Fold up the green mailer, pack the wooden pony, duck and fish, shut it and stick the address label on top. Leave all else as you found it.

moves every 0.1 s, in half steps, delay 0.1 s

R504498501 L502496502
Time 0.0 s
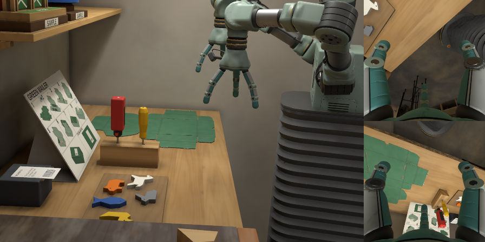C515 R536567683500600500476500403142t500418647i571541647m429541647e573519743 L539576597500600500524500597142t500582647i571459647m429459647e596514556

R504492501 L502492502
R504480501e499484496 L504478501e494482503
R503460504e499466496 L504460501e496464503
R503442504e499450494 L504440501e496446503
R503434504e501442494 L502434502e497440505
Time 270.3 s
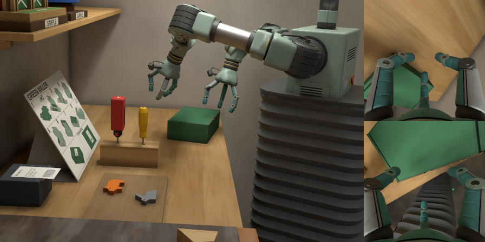C515 R542609716475595482591529529108t500438647i553531647m446531647e600544780 L480597708463590523419457539049t500534646i527485645m472484645e504521627

R502486542 L488440352487514515500m499499501
R502486542 L487444350487514515500t500499500
R502484542 L487446350487514515500i499500500m501500500
R500484541 L485450348485514515500t500495499i494503499m506503498
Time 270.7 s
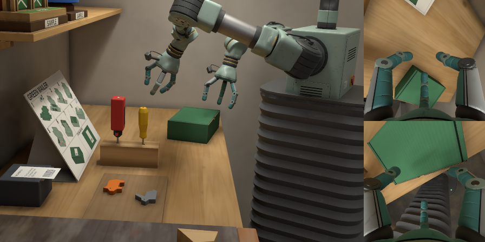C515 R542607723475595482591529529108t500438647i553531647m446531647e606542782 L477587683456588520427452549056t500536647i531482646m469482647e505510604

R500486541 L482454347485514515500t500498500i498501500m502501500e528494360
R500486543 L479458347483514518500t500495499i495503499m506504499e529518356
R502486542 L474464346483514518500t500501500i501500500m499500500e533540355
R502486542 L468472347481516518500t500497499i496503499m504502499e538558360
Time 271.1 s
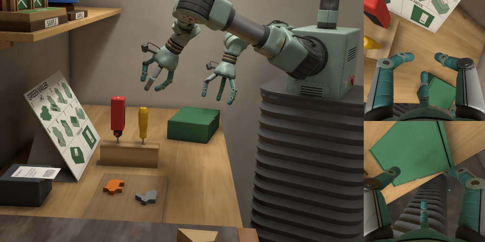C515 R541605730475595482591529529108t500438647i553531647m446531647e611541784 L473579657450585517437450559048t500532646i528484646m472484646e510508579

R502486542 L462478348479516518500t500501500i501500500m500500501e545564367
R502486544 L455488350479516518500t500496499i496503499m505503499e549576376
R502486544 L449498353477516519500t500499501i500500501m500500501e552578390
R502486544 L440514357477516519500t500496499i494503499m506503498e551582407
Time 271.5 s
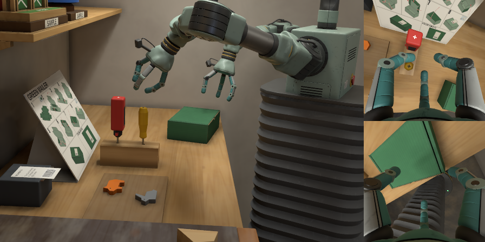C515 R541603738475595482591529529108t500438647i553531647m446531647e615540786 L467575631442580514448451570044t500531646i526485646m475485646e517518555

R502486542 L435526362477516519500t500500501i500500501m499499501e550582421
R502486542 L429542367477514517500t500497500i496502499m504503499e545580436
R501486545 L426550372478512514500t500500501i501499501m498499501
R501486545 L427562376480510514500t500498499i497502499m503502499
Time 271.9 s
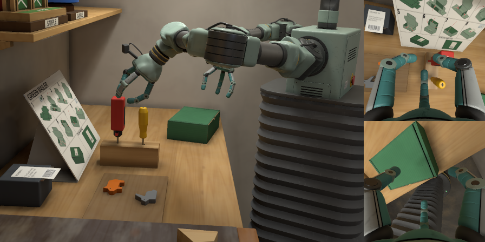C515 R541601745475595482591529529108t500438647i553531647m446531647e619539787 L455579607435576509460456580038t500528646i523487646m477487646e527533539

R501486545 L430568379484510511500t500500501i501499501m499499501
R502486544 L434576380487508509500m498499501
R504486544 L438580382489506508500t500501501i501499501m499499501
R504488542 L443584383t500500499m499499500
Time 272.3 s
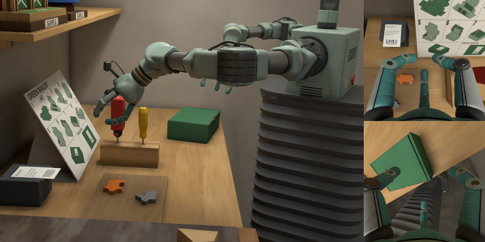C515 R541599753475595482591529529108t500438647i553531647m446531647e622538788 L442591586431572506468462587037t500527647i523487646m477487646e533541533

R503488538 L447586384494500503500t500500499
R502490530 L452584391
R502492522 L460578400
R502494512 L471562422t500500501
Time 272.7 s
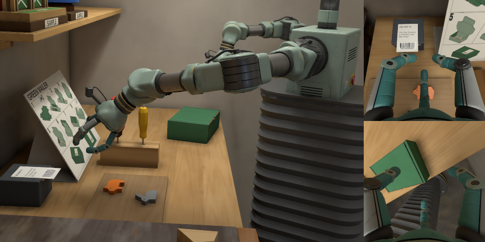C515 R541597759475595482591529529108t500438647i553531647m446531647e624537788 L432606566430571504469465588038t500527646i523486647m477486646e534545532

R503496506 L481542445
L490522471
hold
hold
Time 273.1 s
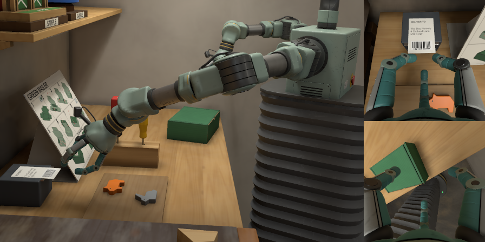C515 R541597761475595483591529529108t500438647i553531647m446531647e625537788 L427616555430571504469465588039t500527647i523486647m476486646e531546534

hold
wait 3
R505498503
L505494503
hold
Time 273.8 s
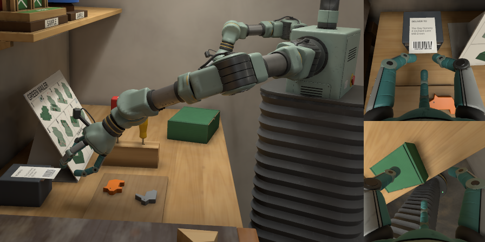C515 R541597761475595483591529529108t500438647i553531647m446531647e625537788 L427616555430571504469465588039t500527647i523486647m476486646e531546534

hold
hold
hold
L483510497
Re494500499 L465522497e458508537
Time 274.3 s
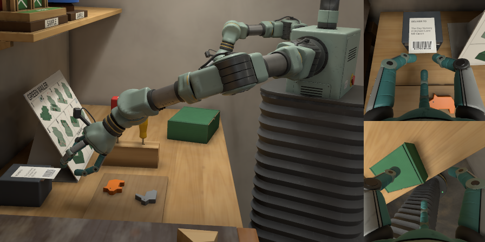C515 R541597761475595483591529529108t500438647i553531647m446531647e625537788 L427616555430571504469465588039t500527647i523486647m476486646e531546534

L451524497
L447516500t500497500i498501500m502502500
L456504502t500496499i496503499m504503499
L468498502t500496500i497502500m502501500
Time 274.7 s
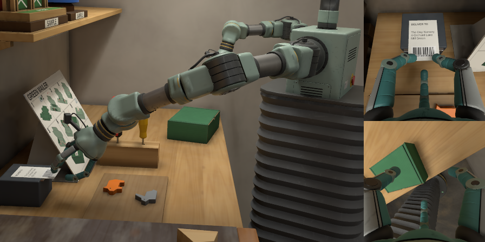C515 R541597761475595483591529529108t500438647i553531647m446531647e625537788 L420620554430571504469465588038t500527647i523487647m477486646e524547540

L482496501t500497499i498501499m502501499
L490496502t500495498i494503498m506503498
L498498500t500495500i497502500m503502500
L504500501t500497501m502501501
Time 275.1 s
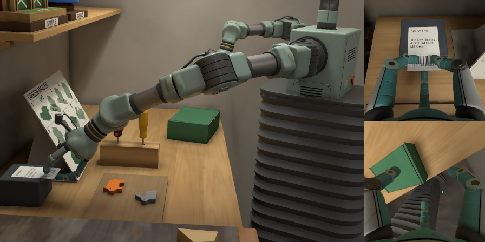C515 R541597761475595483591529529108t500438647i553531647m446531647e625537788 L415620554430571504469465588028t500522646i519489646m480489645e520548544

L506498501t500498501i498501501m501501501
L506494501t500496500i497502501m503502501
L504486501t500495500i497502500
L500480502t500495500i496502500m504502500
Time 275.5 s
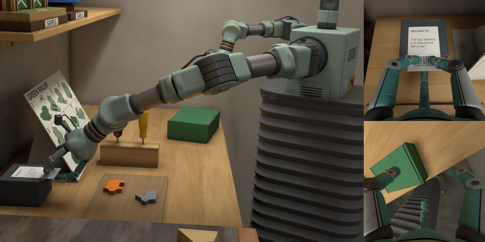C515 R541597761475595483591529529108t500438647i553531647m446531647e625537788 L415621554430571504469465588021t500517646i516491646m483490646e520548545

L496470503t500495500i496502500m505503500
L490462502t500495500i496502500
L484452501t500495500i496503500m504502500
L476444503t500495500i496503500m505503500
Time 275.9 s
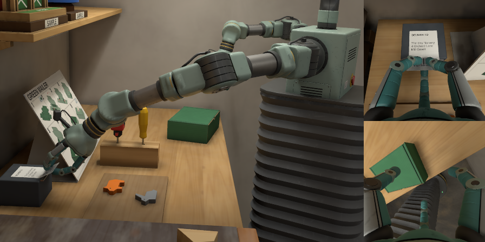C515 R541597761475595483591529529108t500438647i553531647m446531647e625537788 L414617554430571504469465588009t500511647i512493647m488493647e520547544

L470434504t500495500i496503500m505503500
L466426505i495502500m506503499
L464418503t500498499i496502499m504502498
L466414503t500496497i495503496m506504496
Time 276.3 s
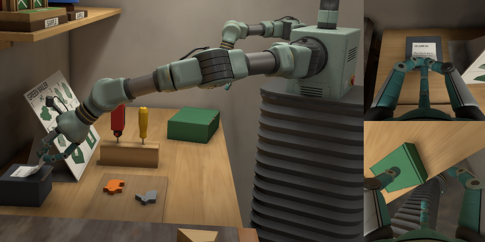C515 R541597761475595483591529529108t500438647i553531647m446531647e625537788 L409607555430571504469465588002t500507647i508496647m491495648e518545547

L474408503t500495497i494504496m507504496
L486412503t500494497i494504496
L496436501m507504496
L502464500
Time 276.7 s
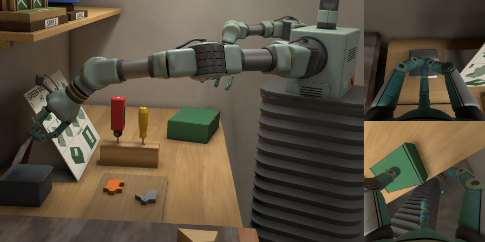C515 R541597761475595483591529529108t500438647i553531647m446531647e625537788 L403593555430571504469465588000t500506647i507496647m492495647e515541551

hold
hold
hold
hold
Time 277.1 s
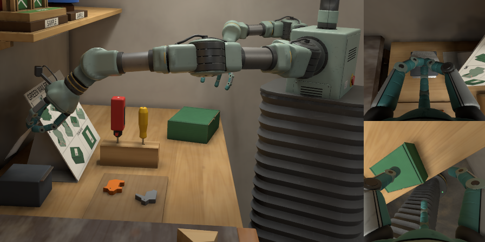C515 R541597761475595483591529529108t500438647i553531647m446531647e625537788 L403589555430571504469465588000t500506647i507496647m492495647e515539551

L532484516498500500500
L563474533496498501500
L597458550494498499500
L616450561494498499500
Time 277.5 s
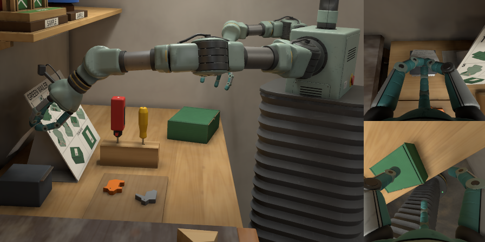C515 R541597761475595482591529529108t500438647i553531647m446531647e625537788 L406588557430571503469466589000t500506647i507496647m492495647e519538547

L624444570492496500500t500494497i493504496m508505496
L629444575492496500500i492504495m509505495
L628440581492496500500t500492497i491505495m509506495
L627438585492496500500
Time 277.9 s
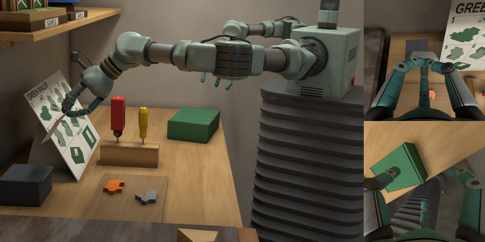C515 R542597761475595483591529529108t500438647i553531647m446531647e625537788 L426580568430571499467469589000t500506647i507496646m492495647e530538535

L623436590490496500500t500493496
L620436595490496500500
L615434600489496498500
L610432607491498498500
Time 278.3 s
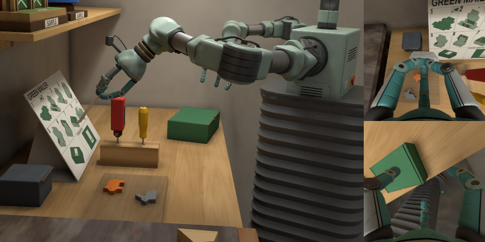C515 R541597761475595483591529529108t500438647i553531647m446531647e625537788 L447569582429570493465474590000t500506647i507496647m492495647e533538532

L601434613491498498500e453412560
L595434620491500498500e450390577
L586436626491500498500
L578440631491500498500
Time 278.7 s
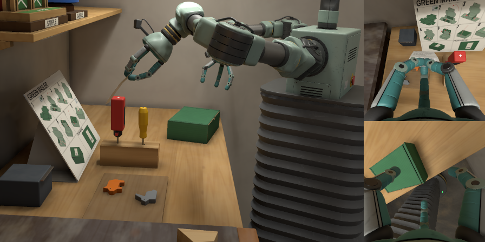C515 R541597761475595483591529529108t500438647i553531647m446531647e625537788 L464558601429570489464478591000t500506646i507496646m492495647e527526540

L568454640493502497500t500494497i493504496m508505495
L557468646495504497500t500495498i494504497m507504496
L547494650497506496500
L537518650497508496500
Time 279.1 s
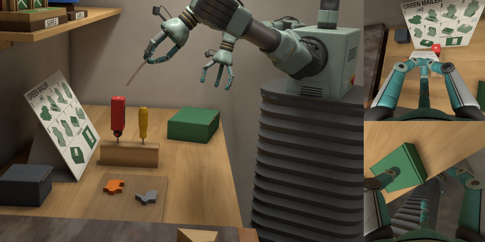C515 R541597761475595483591529529108t500438647i553531647m446531647e625537788 L476550624430570487465482592000t500506647i507496647m492495647e518507561

L532548643501510496500
L528572635503512495500t500494497i493504496
L530588625506512497500
L533598618508512498500m508505496
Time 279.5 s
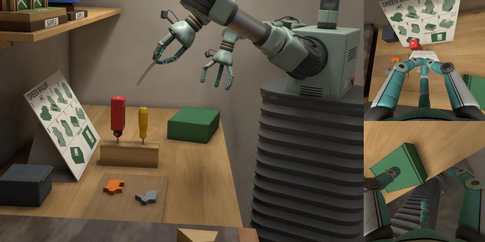C515 R541597761475595482591529529108t500438647i553531647m446531647e625537788 L481557649431572490469484594000t500506647i507496647m492495647e510503586

L539600615508512498500m507505496e471548624
L544598614510514498500t500495497i494504496m507504496e483540623
L555590616510514500500t500494497e494536627
L564580618512514500500i493504496m508505495e505530629
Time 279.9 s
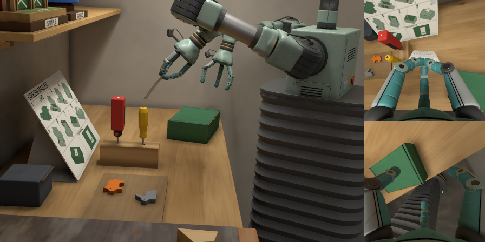C515 R541597761475595482591529529108t500438647i553531647m446531647e625537788 L487574669431573497475480595000t500506647i507496647m492495647e505510608

L573568622512514500500m507505496e516530633
L579552623512514500500t500495497i494504496m507504496e530518633
L585538624512514500500e540520633
L589528623512512500500e551508629
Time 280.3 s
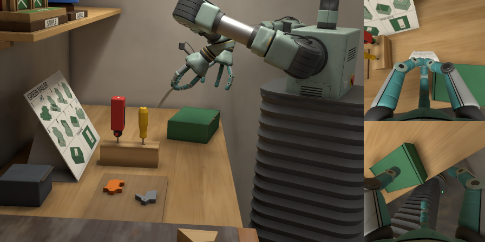C515 R541597762475595482591529529108t500438647i553531647m446531647e625537788 L499586691431572507483474595000t500506647i507496647m492495647e507514631

L590516617512512500500i494504497e557506617
L588508607512510500500
L574502586510508500500
L555500561508506500500
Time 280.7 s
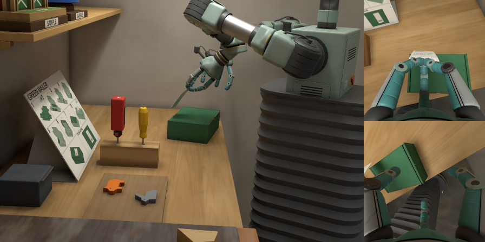C515 R542597762475595482591529529108t500438647i553531647m446531647e625537788 L514590712432571516489468594000t500506646i507496647m492495647e517515652

L531498533
L515498513
hold
hold
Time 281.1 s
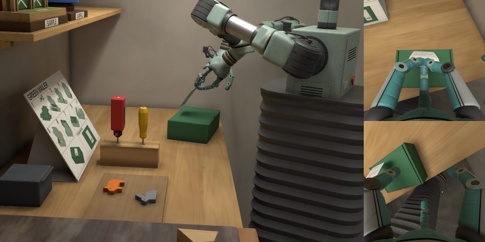C515 R542597762475595482591529529108t500438647i553531647m446531647e625537788 L521591720432571520491465593000t500506646i507496647m492495647e522516659

hold
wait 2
L501498494
hold
hold
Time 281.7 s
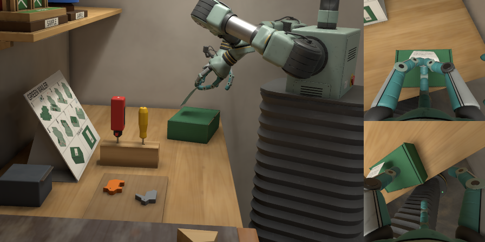C515 R542597762475595482591529529108t500438647i553531647m446531647e625537788 L521591721432571521492465593000t500506646i507496647m492495647e522517659

hold
hold
L499522496t500493497i491505495m509506495
L497546496t500486492i483510488m517510488e498530513
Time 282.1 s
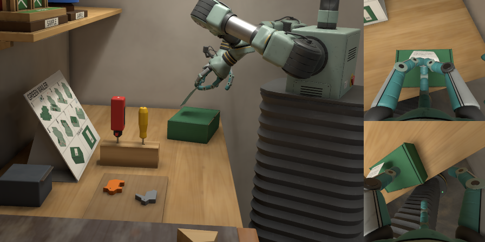C515 R542597762475595482591529529108t500438647i553531647m446531647e625537788 L521591720432571521492465593000t500506646i507496647m492495647e522517659

L499554496t500479487i475515480m526515480e501530516
L502544498t500478485i474515478m527516477e505520515
L513536493m527516478e507518517
L524534489t500479486
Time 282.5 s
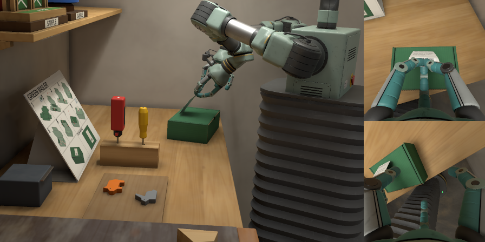C515 R541597762475595482591529529108t500438647i553531647m446531647e625537788 L521599720432571521492465593000t500504646i506496646m493495646e522520661

L534538487
L534542487
L530546488
L526546489
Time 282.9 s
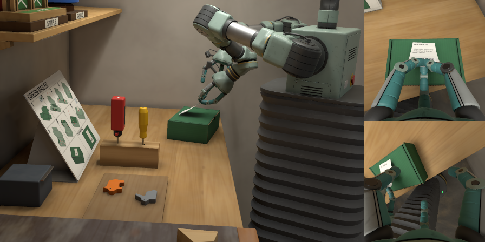C515 R542597761475595482591529529108t500438647i553531647m446531647e625536788 L526606719432571521492465593000t500504646i506496646m493495646e524524665

L521544492
L515538493500500498500t500484490i480512485m520513485
L504524497498500492500t500494497i493504496m507505496
L492508500495500485500t500501500i501500500m499500500
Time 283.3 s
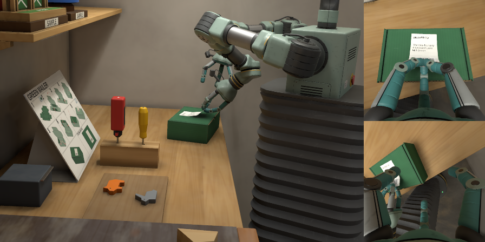C515 R542597762475595482591529529108t500438647i553531647m446531647e625537788 L529614718433571521491465593000t500505646i506496646m493495646e526530668

L486498501494500481500t500502500i502499500m498499500
L486494501493500477500t500500499i499500499m501500499
L484494501492500471500t500500499i500500499m500500499
L484492503491500465500t500503500i503498500m497498500
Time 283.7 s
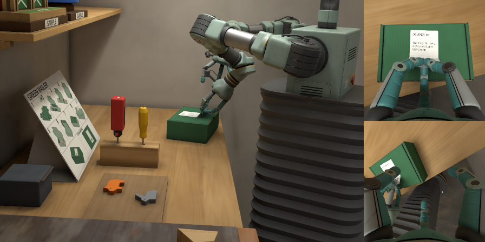C515 R542597761475595482591529529108t500438647i553531647m446531647e625536788 L527615718441579518488470594002t500507646i508495646m491495646e522531664

L484496503491500463500t500514500i509495500m489494500
L486500503491500465500t500510500i503498500m493496500
L490502502491500465500t500510500i507496500m488494500
L490502502492498467500m491495501
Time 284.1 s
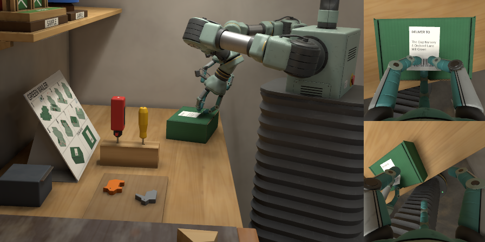C515 R541597761475595482591529529108t500438647i553531647m446531647e625537788 L525615719459590512482479596018t500518646i513492646m484490646e516534657

L492504500491498465500i505498501m492496501
L494506499491500465500m495498501
L494506499489500463500m497500500
L494508499489500463500i498501499m499500499
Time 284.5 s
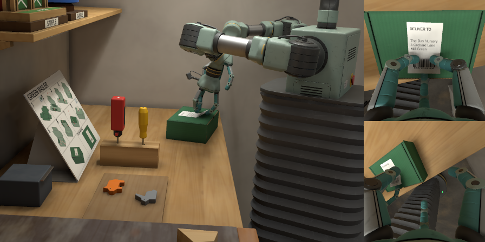C515 R542597762475595482591529529108t500438647i553531647m446531647e625537788 L524616719478597507478488597031t500521646i518490647m476486647e512538653

L494508499489500463500t500496499i494503497m506504498
L494508499491500463500t500495498i492504496m509505497
L494508499491500463500t500493497i490506495m512507496
L494508499491500465500t500507501i509495502m499500501
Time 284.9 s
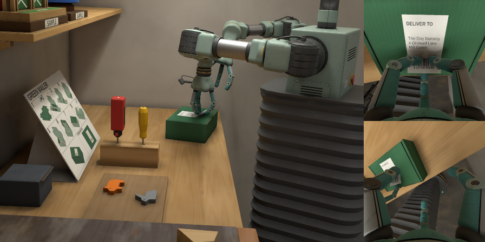C515 R542597762475595482591529529108t500438647i553531647m446531647e625537788 L524618719500600500477500597021t500517645i513493644m479488645e511542652

L498508498493500477500i512492503m498498502
Lt500509503i516489505m496497503
L503502495t500506501i514490503m496498501
L507500493t500507501i513490503m495498501
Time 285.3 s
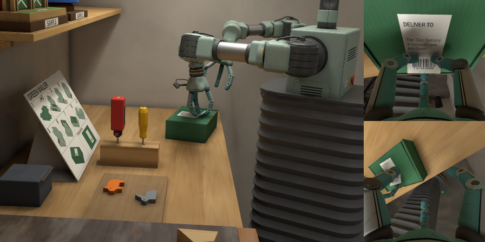C515 R541597762475595482591529529108t500438647i553531647m446531647e625537788 L523619720513599496477507597035t500524646i523488646m477486647e512545653

Lt500509501i512491502m493497500
L509502494t500508501m492496500
L509502494t500510500i511493501m489494500
Lt500508500i510494501m496498500
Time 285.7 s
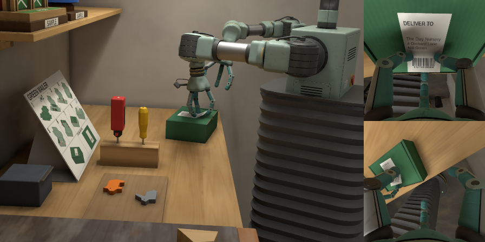C515 R542597761475595482591529529108t500438647i553531647m446531647e625537788 L524618720513599496477506597051t500532647i530482646m472484647e512545652

Lt500506500i508495501m500500499
Lt500501500i503498500m504502499
Lt500488497i487508496m515508495
Lt500477493i473516489m526515488
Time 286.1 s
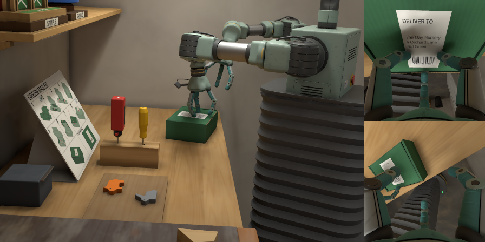C515 R542597762475595482591529529108t500438647i553531647m446531647e625537788 L524618720513599496477507597057t500537646i534480646m471483646e512545652

Lt500471488i465521481m531518481
Lt500508503i508496504m488493504
L503496495m477487511
hold
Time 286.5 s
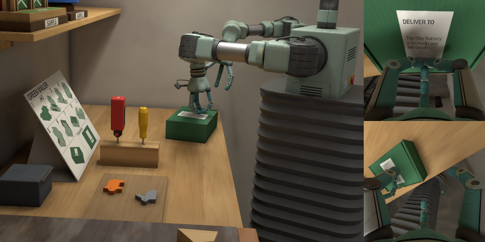C515 R541597762475595482591529529108t500438647i553531647m446531647e625537788 L524619719513599496477507597021t500522643i515492641m487492640e512546652

Lt500509502
Lt500506501i504497501
L502500498t500505500
L504500497t500506500i504497501m498499500
